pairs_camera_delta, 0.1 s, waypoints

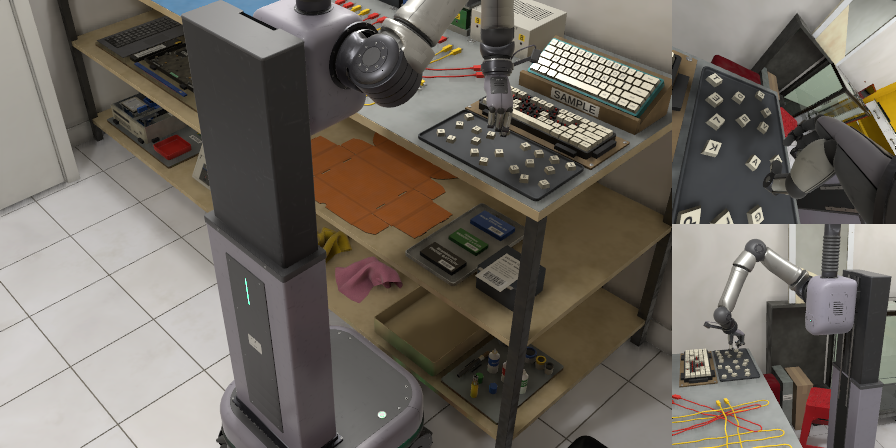R 342 -193 1680, 4 78 62, -5 63 -78, 14, tips 14 21 90, 14 59 92, 5 37 62, -9 34 55. Base. Camera 976, -4 -78 -62

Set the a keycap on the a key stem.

position x=+1 y=+12 z=+9 rotation rx=+0.0 ry=-0.4 rz=-0.3 grip=-1 thumb thumb_x=+0 thumb_y=+0 thumb_z=+0 index index_x=+0 index_y=+0 index_z=-1 middle middle_x=+0 middle_y=+0 middle_z=-1 ring ring_x=+0 ring_y=+0 ring_z=+1 | base forward=+0 left=+0 turn_left=+0.0
